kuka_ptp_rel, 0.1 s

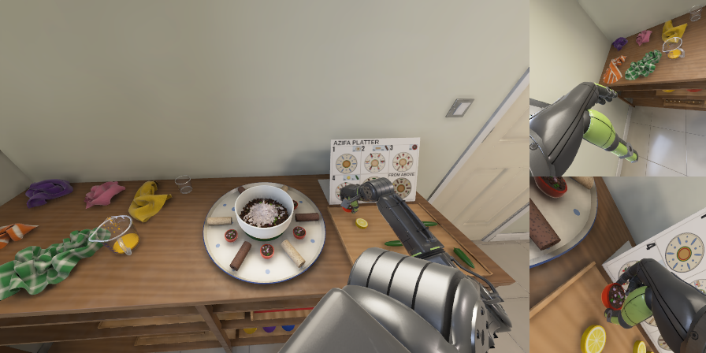R joints -34 43 52 101 43 -64 -9, 258 -667 59, -10 -26 -96, 93 -37 0, 28, tips 15 17 124, 15 76 126, 7 44 73, -10 40 65, -21 39 59. L joints 49 112 -5 108 113 -90 15, 290 439 469, 0 0 -100, -100 0 0, 96, tips 15 12 123, 21 -106 124, 4 -106 125, -13 -107 122, -28 -104 102. Torso joints 461. Base. Head -40 37. Camera 86 -56 614, 61 -51 -60, -64 -77 0

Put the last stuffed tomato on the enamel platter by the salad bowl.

R: PTP_REL {A1 0.86, A2 1.55, A3 -0.31, A4 2.38, A5 -0.43, A6 -3.05, A7 2.74}
R: GRIP(13.2)
R: SET_thumb({thumb_x 0.0, thumb_y 1.0, thumb_z 0.0})
R: SET_index({index_x -0.1, index_y -1.4, index_z -0.1})
R: SET_middle({middle_x 0.0, middle_y 0.0, middle_z -1.3})
R: SET_ring({ring_x 0.0, ring_y 0.0, ring_z -1.3})
R: SET_little({little_x 0.0, little_y 0.0, little_z -1.3})
